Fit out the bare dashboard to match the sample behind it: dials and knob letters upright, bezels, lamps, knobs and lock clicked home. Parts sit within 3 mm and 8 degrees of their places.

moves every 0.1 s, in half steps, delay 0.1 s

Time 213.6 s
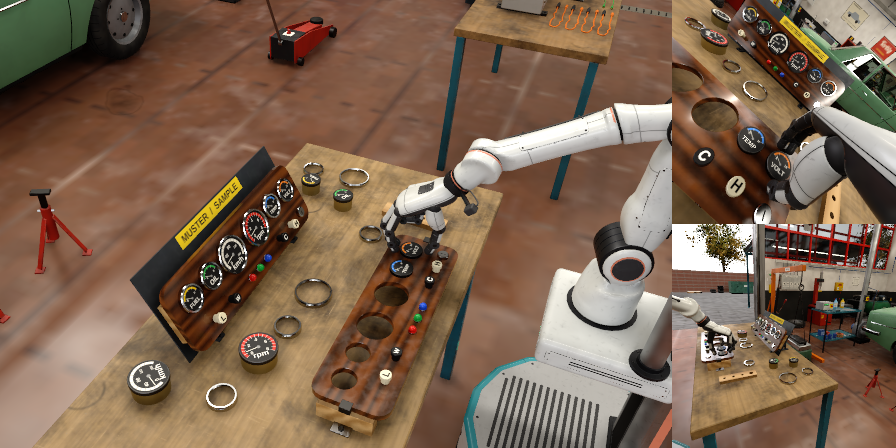C539 R558756552500600500402500521060t521526677i533606678m509607678r486557590l469557582e687656536

Rr500500503l501499503
Rr500500503
R501486504t500495500i500506500m500505500
R497462507t500494500i500507500m500506500
R486454526500506500500
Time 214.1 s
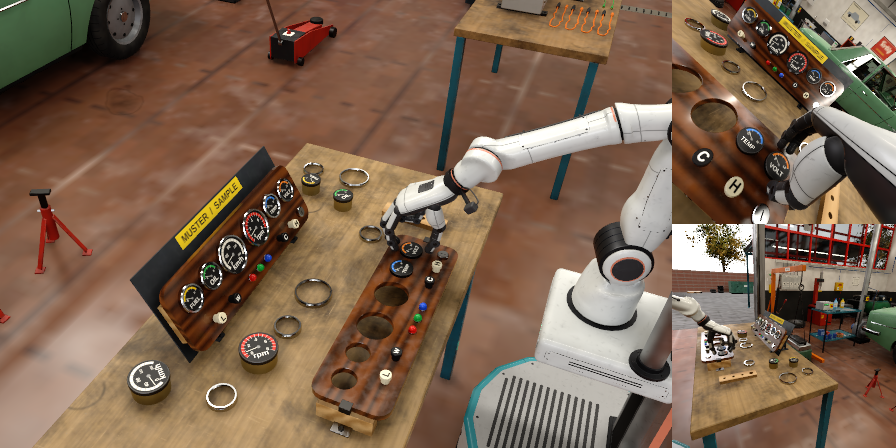C539 R557752552500600500402500521068t521522677i533611678m509611678r486557594l470556585e688656535

R466470557500516500500
R449490580500524498500
R442504587500526500500
R443508591500526502500
R445510591502524501500
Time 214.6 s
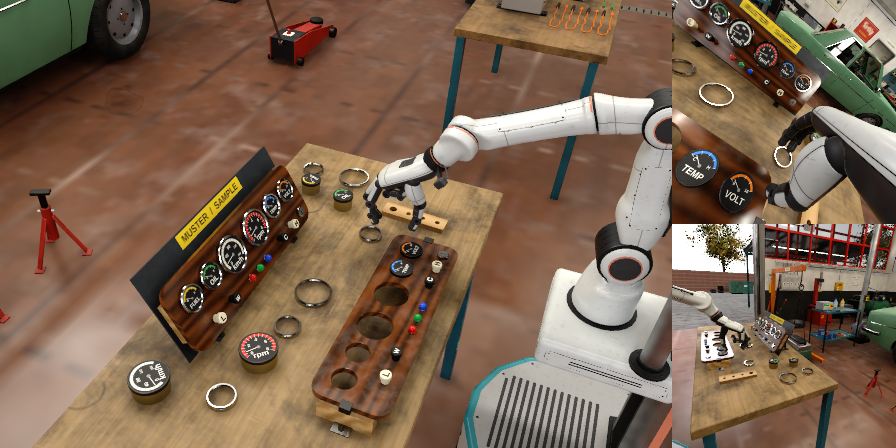C539 R544749573501600499409501541072t521520677i533613678m509613678r486557594l470556585e672656539

R445510591502524501500
R443510589502526501500
R443508589504526501500
R445508589505524503500
R443508591503524503500
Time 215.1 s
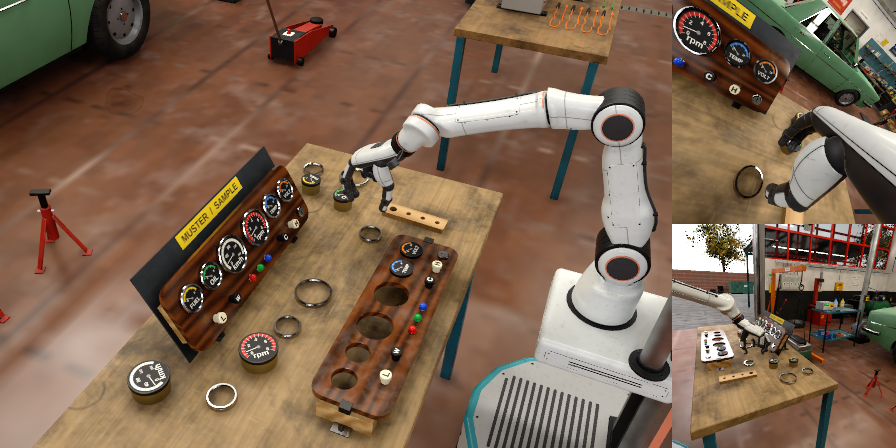C539 R528752597501600499421502561072t521520677i533613678m509613678r486557594l470556585e650661548

R445508589502524501500
R453508579504522501500
R465506560505518503500
R480502536503510503500
R491500514
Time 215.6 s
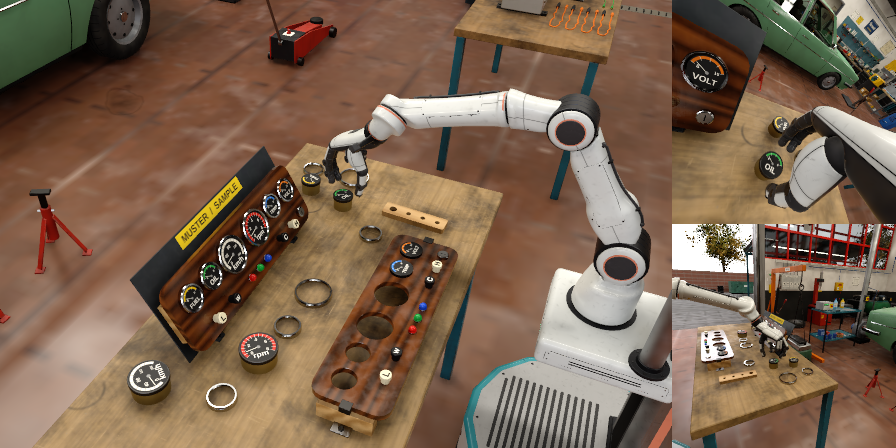C539 R516754616501600499432501574072t521520677i533613678m509613678r486557594l470556585e636670556

hold
R501498498502500501500
hold
hold
hold
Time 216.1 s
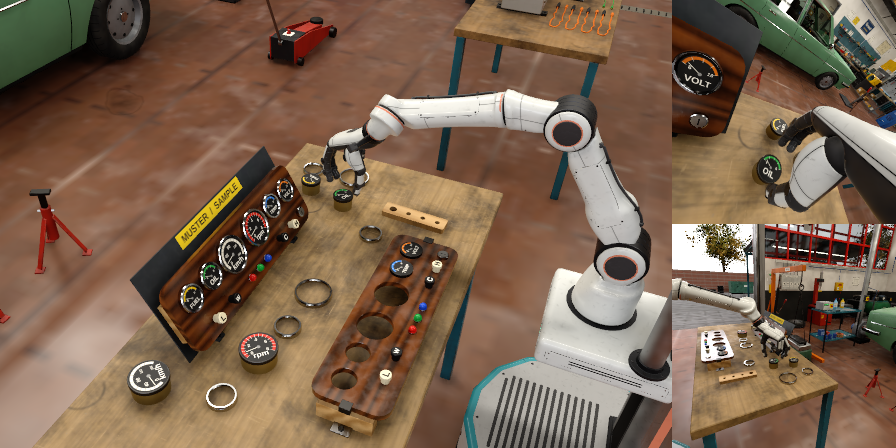C539 R516754616500600500433500574072t521520677i533613678m509613678r486557594l470556585e635670556

hold
hold
hold
hold
R502496500
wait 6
R499518496
R496536491
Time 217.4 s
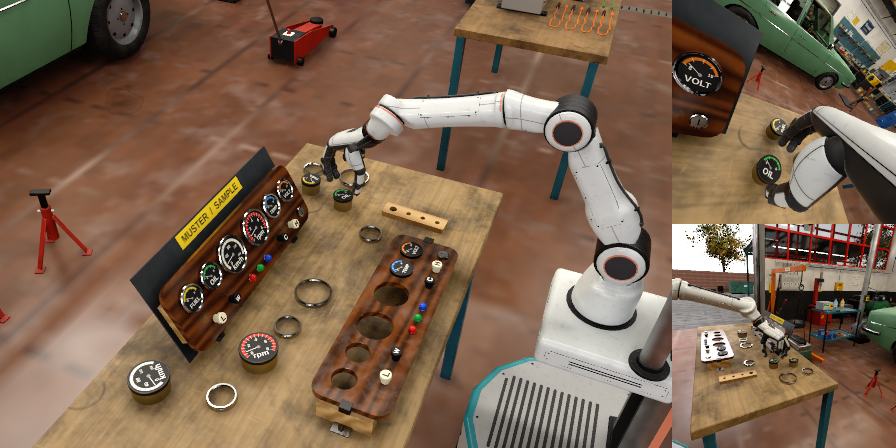C539 R515755615500600500433500574072t521520677i533613678m509613678r486557594l470556585e635670556

R498544492
R501536498
R502522500
hold
hold
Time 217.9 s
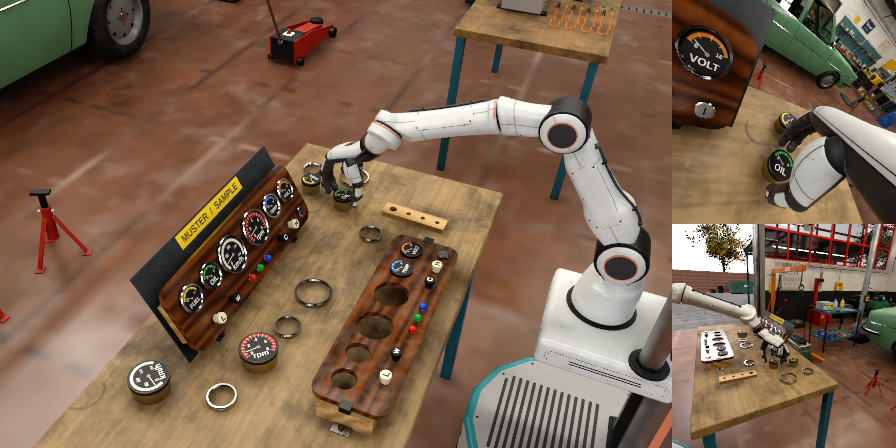C539 R515763614500600500433500574072t521520677i533613678m509613678r486557594l470556585e633671556

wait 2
Rt501507500i500495500m500494500
hold
Ri500495500m500494500
Rt500504500i500495500m500494500
Rt500504500i500495500m500494500
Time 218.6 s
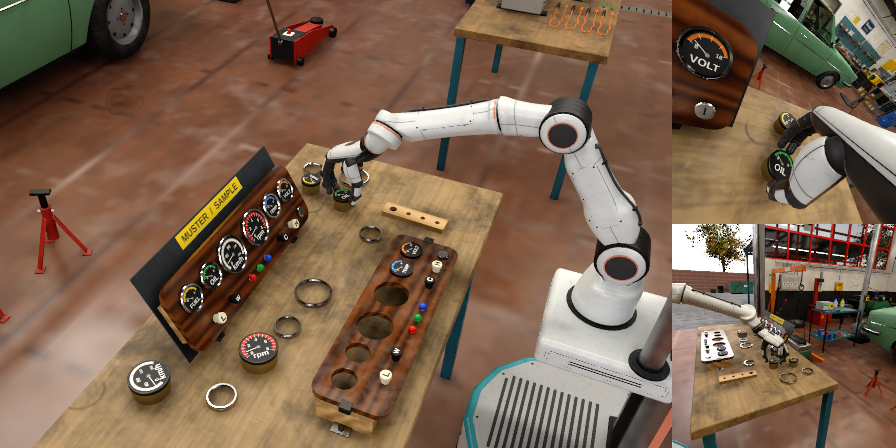C539 R515763614500600500433500574058t522527677i533607678m509606678r486557594l470556585e633671556

Ri500495500m500494500
Rt500504500i500495500m500494500
Rt500499500i500495500m500499500
Ri500495500m500500499
Rt500502500i500499500m500497499
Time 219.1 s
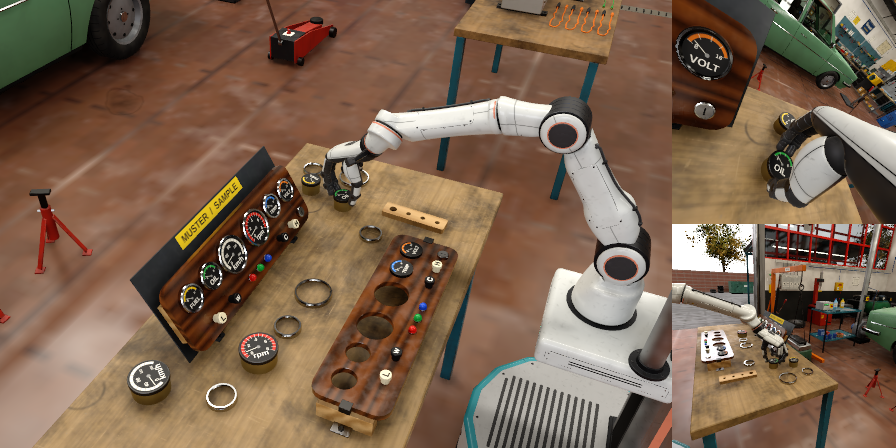C539 R515763614500600500433500574053t522527677i533600678m509602679r486557594l470556585e633671556

Rt501517497i500495498m500491497r500500498l501500498
Rt502531493i499489497m500485496r500500496l501500496
Rt503539489i498483496m500482494r500500496
Rm499481494r500500496l501501496
Ri498483496r500500496l501501496
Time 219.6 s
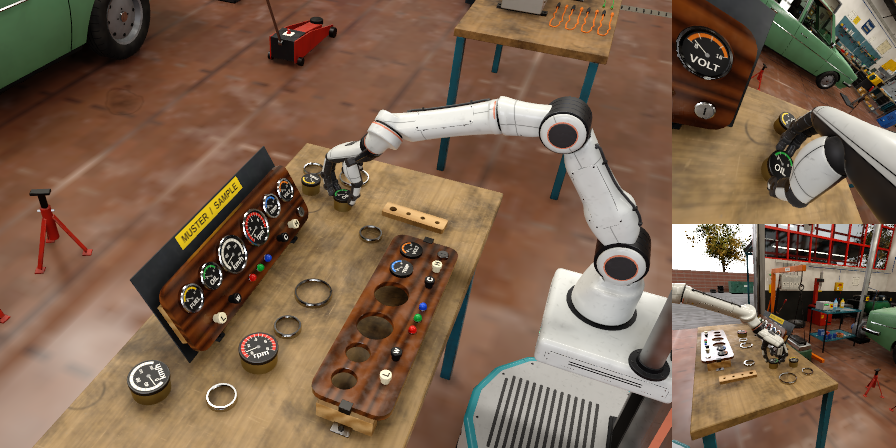C539 R515763614500600500433500574047t522531676i534599678m509601678r486557589l470556581e633671556

Rm499480493r500500496
Rr500501496l500501497
Rr500501496l500501497
hold
R503484497r499501496l500501497
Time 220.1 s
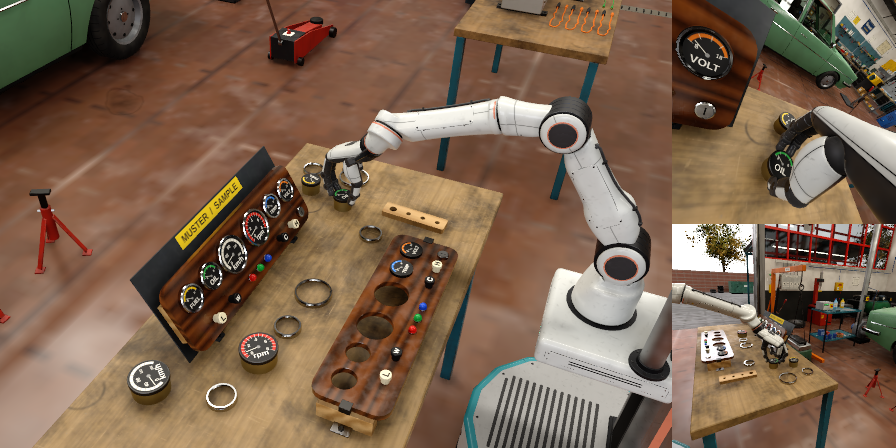C539 R515763614500600500433500574047t522531676i534599678m508600678r487558583l470558575e633671556

R504460489
R502444465500498500500
R504448429500494500500t502536490r500502499l500501499
R506460404500490500500
R508470393500490500500
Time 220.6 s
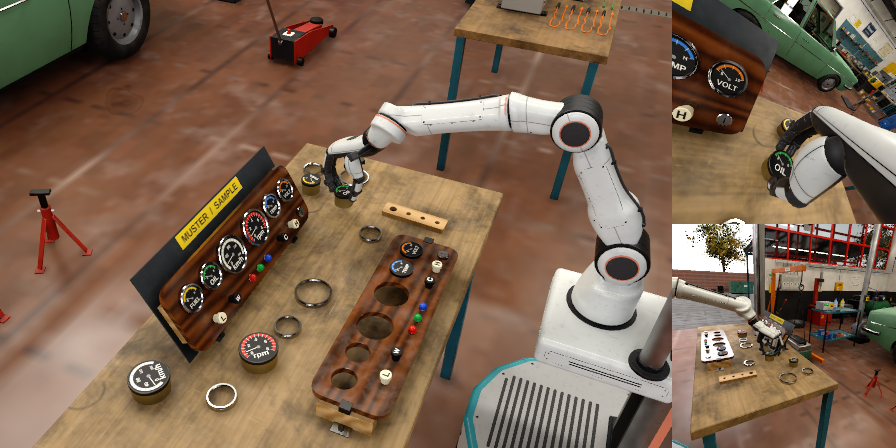C539 R516752600499600500430500571047t522531676i534599678m508600678r486559580l469559573e639666550

R506474394500490500500m500480493r499502499
R506476396500490498500
R508476393498490499500
R506476396498490499500
R506476396498490499500
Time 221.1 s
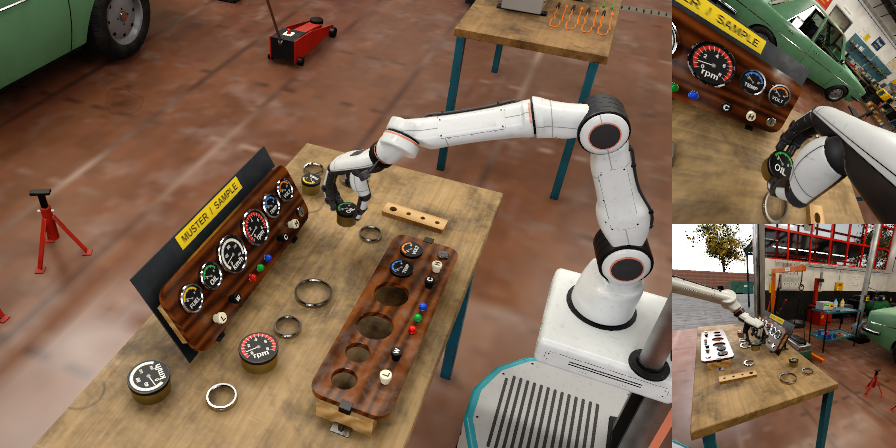C539 R517746571499600501424499564047t522531676i534599678m508600678r485561580l469560573e647662541

R506476396500490498500
R506478394498490499500
R505480392498490499500
R508484393498490500500
R508488393498490500500
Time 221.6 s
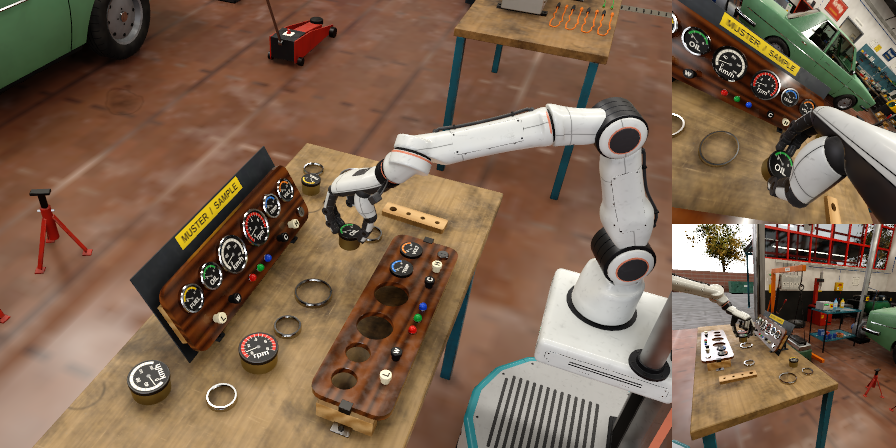C539 R519741542499600501418499557047t522531676i534599678m508600678r485561580l469560573e651660534

R508490393498490499500
R505492392498490499500
R506496394498490499500
R508496393498490500500
R508498395498490500500
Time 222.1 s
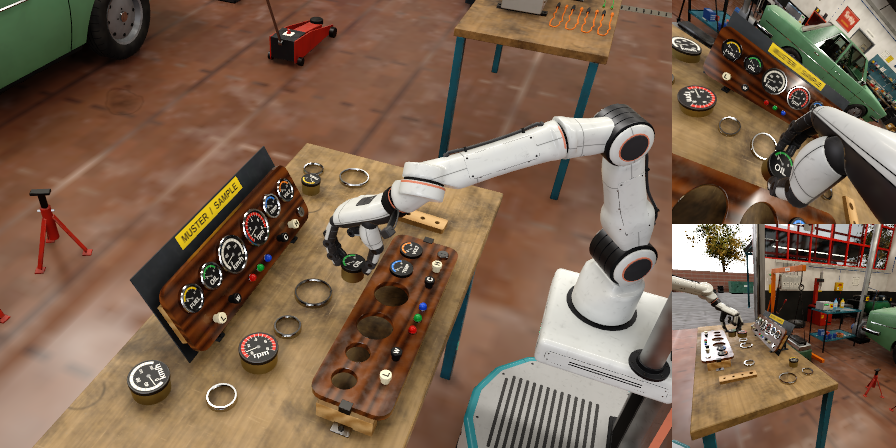C539 R520740511500600501413499549047t522531676i534599678m508600678r485561580l469560573e650661528

R508498395498490500500
R506496394498490500500
R506498396498490499500
R506502396498490499500
R506508396498490500500
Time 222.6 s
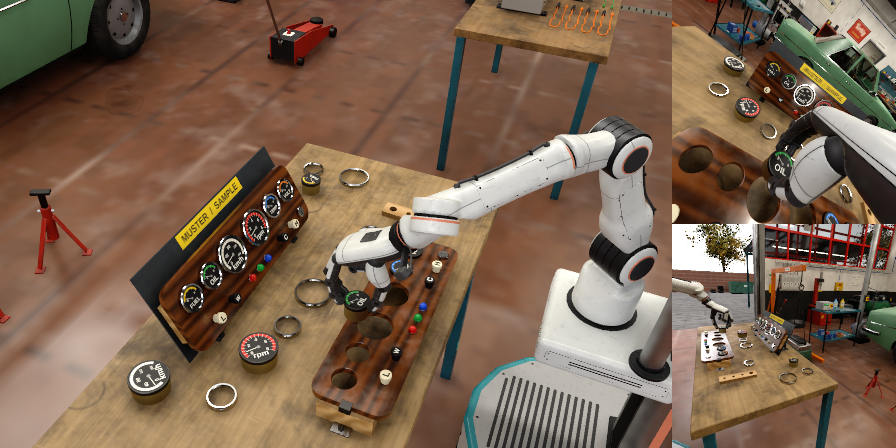C539 R522740482500600501409500541047t522531676i534599678m508600678r485561580l469560573e646664519

R506518419498492500500
R504530454
R503530485498498500500
hold
R502500501
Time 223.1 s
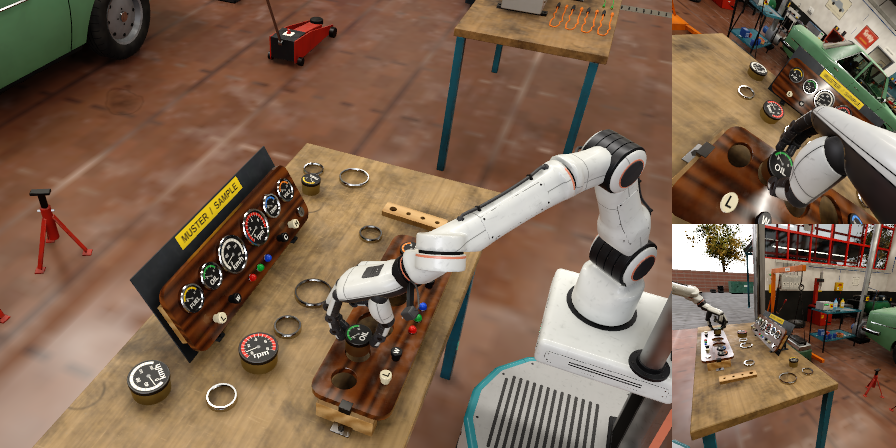C539 R523746469500600501407500538047t522531676i534599678m508600678r485561580l469560573e643667514

hold
R502498501
hold
hold
R503498503
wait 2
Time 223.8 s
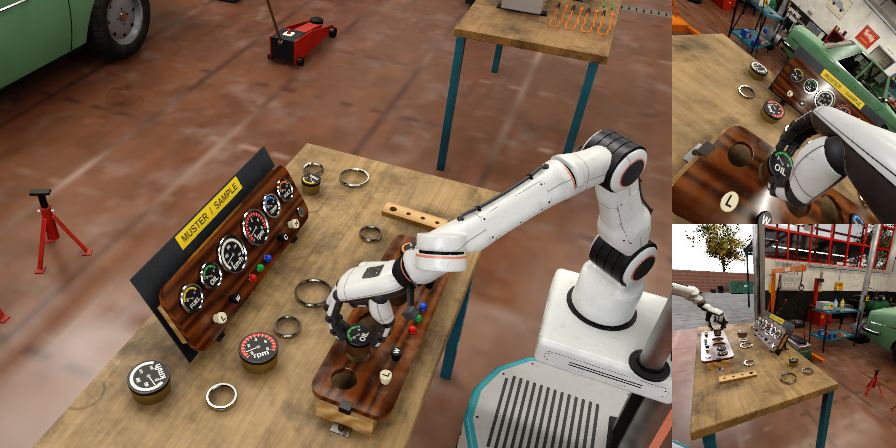C539 R523746470500600500407500538047t522531676i534599678m508600678r485561580l469560573e643666515

R502496501
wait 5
R502506501500502500500
R504514501
R504516499500502500500
R502510500
R502510501
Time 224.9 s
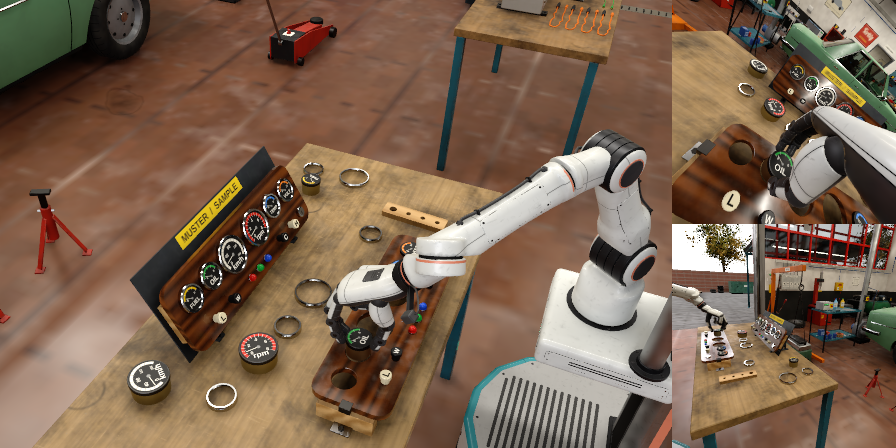C539 R523749469500600500408500539047t522531676i534599678m508600678r485561580l469560573e643667514

R502510501
R502508501
hold
hold
hold
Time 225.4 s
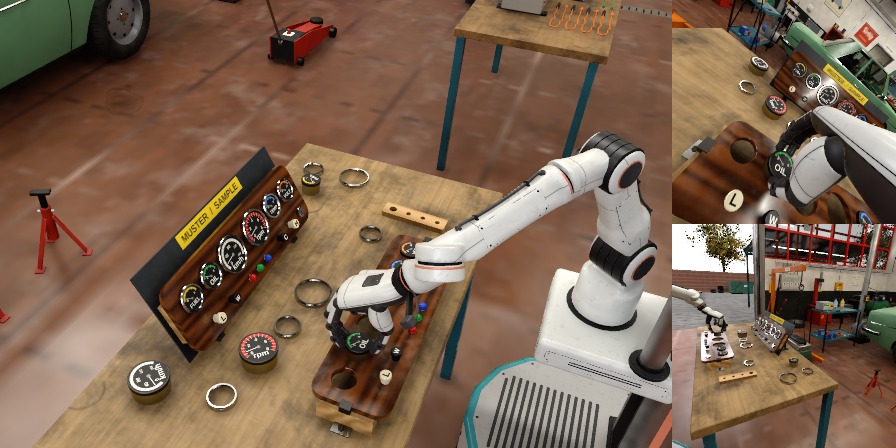C539 R523752470500600500408500539047t521531676i534598678m508600678r485561580l469560573e642667514

hold
R502506501
R502516501
R502518501
R502514501
R502506501
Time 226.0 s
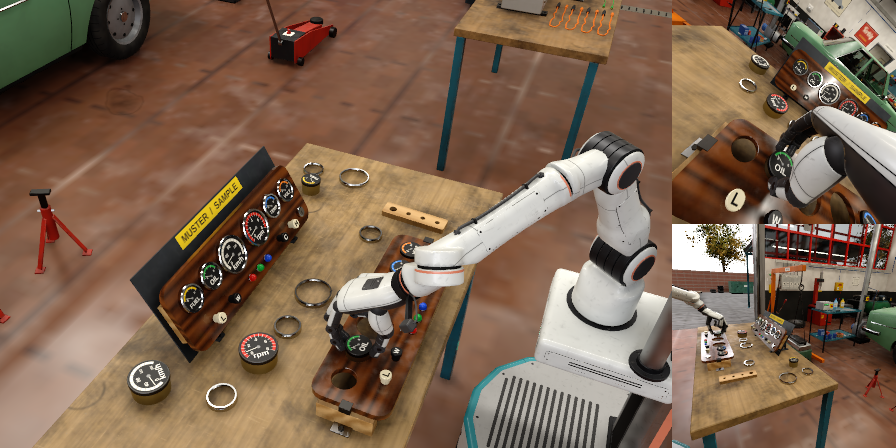C539 R523755470500600500408500539047t521531676i534598678m508600678r485561580l469560573e642667514

hold
hold
hold
R502498500
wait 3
Rt502519496i498491498m500489497
Rt499500500i500499500m500499500
Rt500499500i500501500m500501500
Rt500499500i500502500m500502500
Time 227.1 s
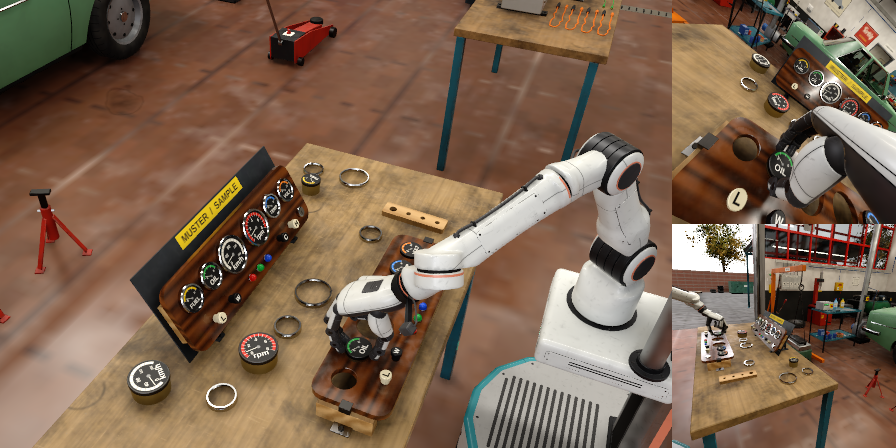C539 R523756469500600500408500539050t521529677i534599678m508601678r485561580l469560573e642667513

Rt500499500i500502500m500502500
Rt500498500i500503500m500502500
Rt500497500i500505500m500504500r500497504l501497503
Ri500505500r501496505l500498504
Rt500499500r500498509l501497508
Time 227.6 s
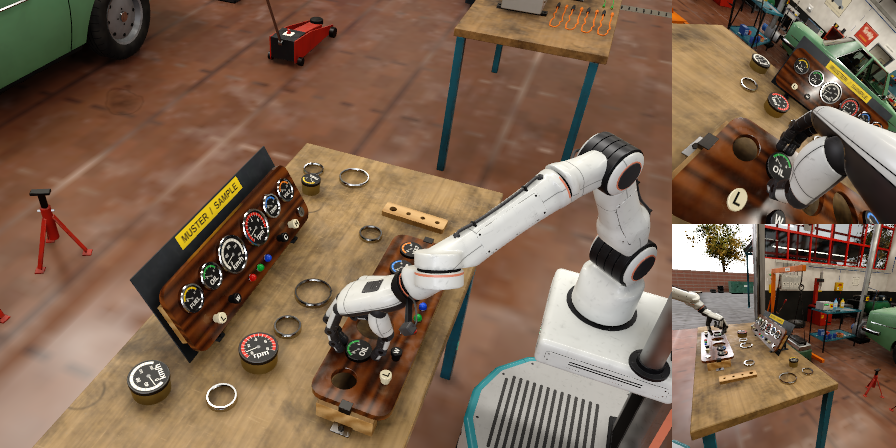C539 R523756469500600500408500539057t521526677i534604678m509605678r486559582l469558574e642667513

Rr500499506l500499505
Ri499500500
Rt500501500r500500503l501500502
Rr500500503l501500502
Rr500500503l501500502
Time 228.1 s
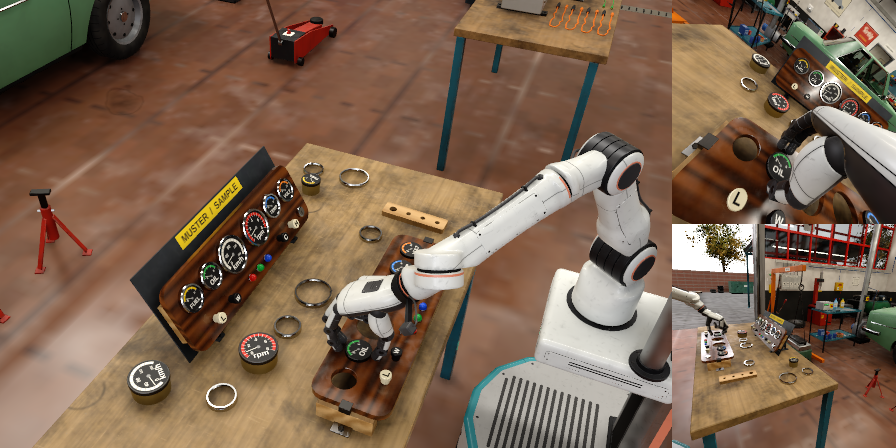C539 R523756469500600500408500539059t521526677i533606678m509607678r486557591l469556582e642667513

Rr500500503l500500502
R502484501t500495500i500506500m500505499
R502460501t500493500i500507500m500507499l501500502
R502450501500492500500t500494500l501499501
R502464501500480500500
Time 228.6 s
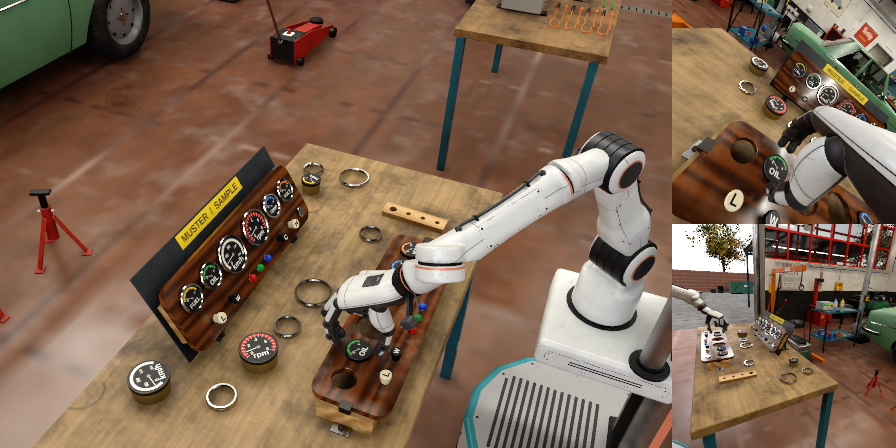C539 R523749469500600500407500537071t521521677i533613678m509613677r486557594l470556584e643666515

R500480502500470500500
R500488502500464500500
R502492501498464500500
R502494501498464500500
R503494503498464499500
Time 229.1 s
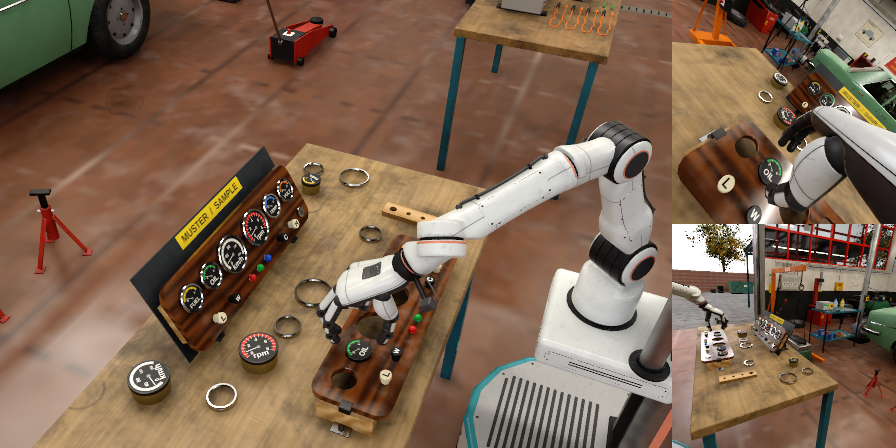C539 R523746469500600501400500505072t521520677i533613678m509614677r486557594l470555584e647664519

R503494503498464499500
R502494501498468500500
R502494501498476500500
R502498501498486500500
hold
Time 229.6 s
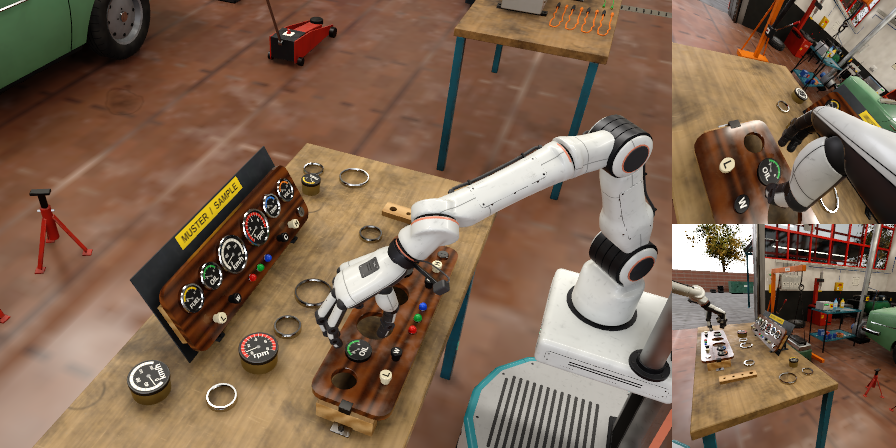C539 R523745469500600501402500479072t521520677i533613678m509614677r486557594l470555584e648663522

R502498501
hold
hold
B504502500
B515508500
B528516500
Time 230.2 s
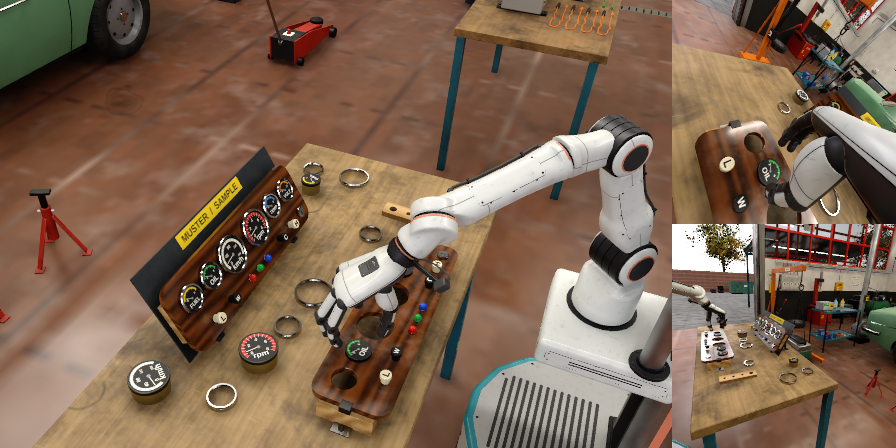C539 R522745469500600500402500479072t521520677i533613678m509614677r486557594l470555584e645663522

B536522501
B537522501
B529518500
B517510500
hold
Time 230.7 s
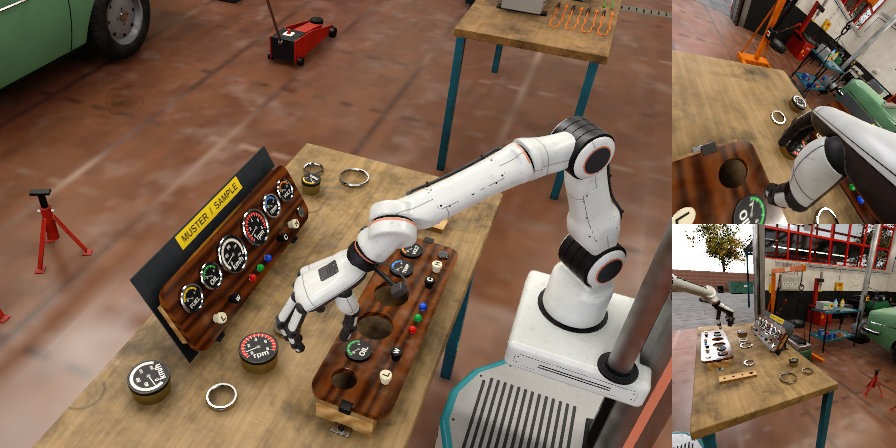C539 R501746466500600500402500479072t521520677i533613678m509614677r486557594l470555584e626663519

hold
hold
hold
hold
hold
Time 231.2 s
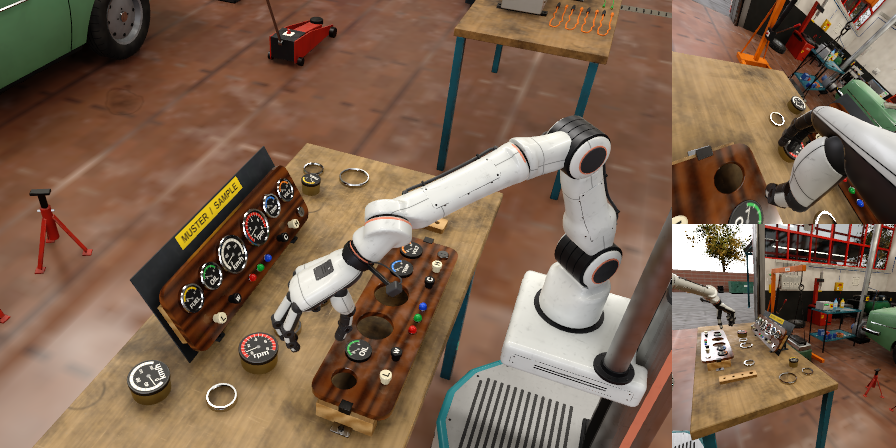C539 R502745466500600500402500479072t521520677i533613678m509614677r486557594l470555584e626663520

R503498505
R504498528
R506500554
R506500581
R510500596
